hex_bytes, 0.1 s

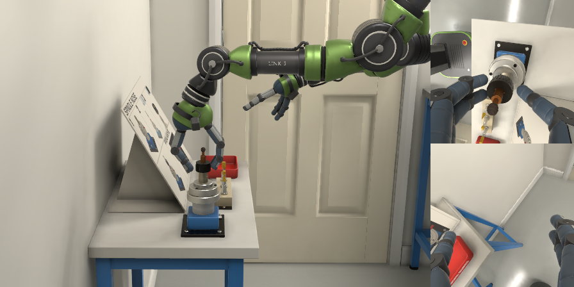R 152 488 2017, -62 74 27, 67 32 67, 126, tips 0 -75 146, 12 74 147, -12 74 147. L -29 469 1425, 17 98 1, -98 17 -2, 40, tips 0 29 145, 12 -28 146, -12 -28 146. Base. Camera 626, 0 28 96, 100 0 0

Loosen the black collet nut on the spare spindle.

8008008008008008000008008008008008008008008008007FF7EB801800800800B908007CB7FF80082D801800834801800800800
